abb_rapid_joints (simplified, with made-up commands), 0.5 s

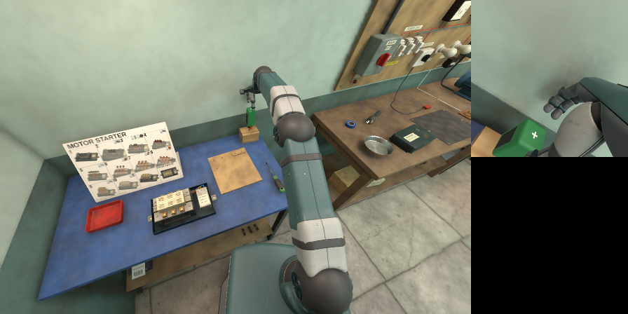R joints -12 58 43 42 -2, 816 172 254, 1 -2 -100, 97 24 0, 60, tips 15 9 124, 24 85 126, 6 84 125. Torso joints 659. Base. Camera 15 180 805, 62 6 -78, 9 -100 0
MoveAbsJ [-11.8,57.6,43.4,41.8,-2.3], v10, fine, tool0;
g_MoveTo 59.9;
Set_thumb [15.2,9.4,124.4];
Set_index [23.6,84.5,125.7];
Set_middle [6.4,84.1,125.0];
Set_torso [659.2];
Set_base [0.0,0.0,0.0];

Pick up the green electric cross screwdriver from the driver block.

MoveAbsJ [-12.3,60.4,47.3,34.7,-12.0], v150, fine, tool0;
g_MoveTo 59.7;
Set_thumb [15.4,9.6,124.4];
Set_index [23.6,83.8,125.7];
Set_middle [7.1,84.5,125.5];
